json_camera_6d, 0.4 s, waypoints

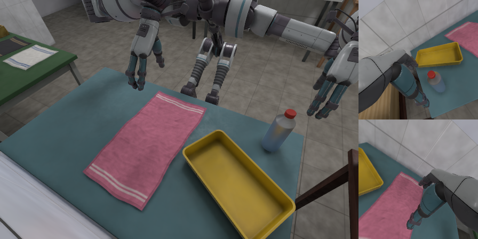R -102 -163 644, 3 65 76, -49 67 -55, 119, tips 21 -14 152, 30 130 154, 6 130 155. L 433 -69 569, -3 62 78, 49 -67 55, 115, tips 22 10 153, 30 -125 155, 6 -126 154. Base. Camera 676, -3 -65 -76
{"right": {"position": [-0.102, -0.163, 0.644], "rotation": [0.872, 0.357, -0.336, -0.489, 0.675, -0.552], "gripper": 0.119, "thumb": [0.021, -0.014, 0.152], "index": [0.030, 0.130, 0.154], "middle": [0.006, 0.130, 0.155]}, "left": {"position": [0.433, -0.069, 0.569], "rotation": [-0.871, -0.401, 0.283, 0.490, -0.674, 0.553], "gripper": 0.115, "thumb": [0.022, 0.010, 0.153], "index": [0.030, -0.125, 0.155], "middle": [0.006, -0.126, 0.154]}, "base": [0.000, 0.000, 0.000]}

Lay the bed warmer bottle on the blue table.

{"right": {"position": [-0.102, -0.162, 0.644], "rotation": [0.872, 0.358, -0.336, -0.490, 0.675, -0.552], "gripper": 0.119, "thumb": [0.021, -0.014, 0.152], "index": [0.030, 0.130, 0.154], "middle": [0.006, 0.130, 0.155]}, "left": {"position": [0.455, -0.008, 0.588], "rotation": [-0.803, -0.596, -0.014, 0.491, -0.675, 0.551], "gripper": 0.095, "thumb": [0.022, -0.002, 0.153], "index": [0.030, -0.117, 0.155], "middle": [0.006, -0.116, 0.154]}, "base": [0.000, 0.000, 0.000]}
